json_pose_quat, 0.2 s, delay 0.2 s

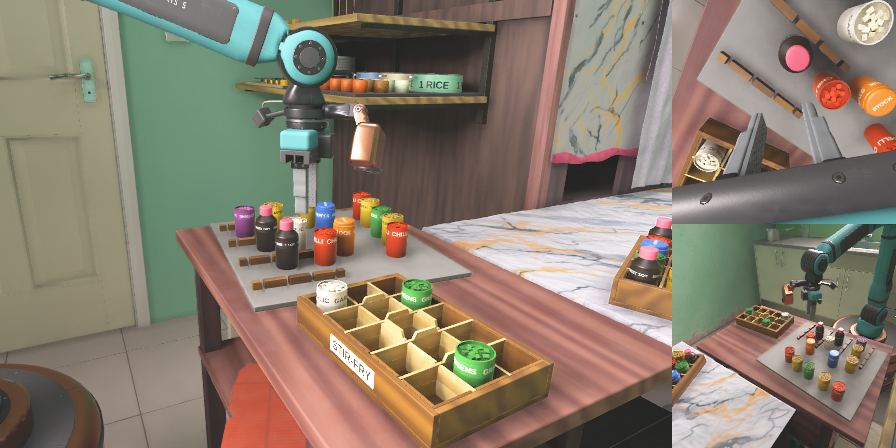R 644 -190 137, 0 -1 -100, 68 74 0, 37. Camera 332 -891 347, 44 84 -31, 89 -46 2
{"arm": {"position": [0.644, -0.190, 0.137], "rotation": [0.002, 0.362, 0.932, -0.003], "gripper": 0.037}}

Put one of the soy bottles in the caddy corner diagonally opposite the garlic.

{"arm": {"position": [0.628, -0.142, 0.125], "rotation": [-0.001, 0.368, 0.930, 0.000]}}
